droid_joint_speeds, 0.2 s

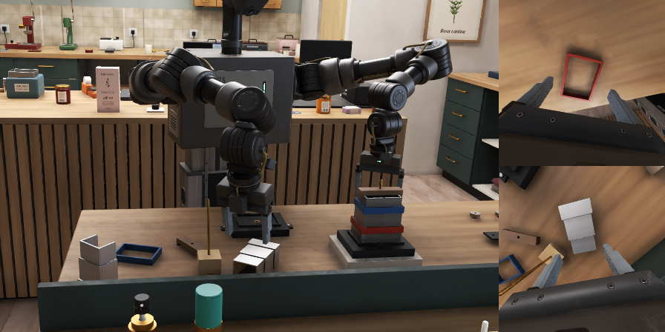R joints 105 3 -132 46 -70 51 0, 650 -161 109, -16 15 -98, 71 70 -1, 77. L joints 116 50 -126 132 -68 2 127, 399 333 63, 0 0 -100, -64 -76 0, 102. Torso joints 735. Base. Camera 1691 -568 596, -89 35 -29, 35 93 4

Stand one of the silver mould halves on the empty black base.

[-0.19, 0.07, 0.12, 0.02, 0.11, -0.24, 0.08, 0.30, 0.00, -0.01, 0.00, 0.00, 0.00, 0.00, 0.00, 0.07, 0.000, 0.000, 0.000, 0.00]
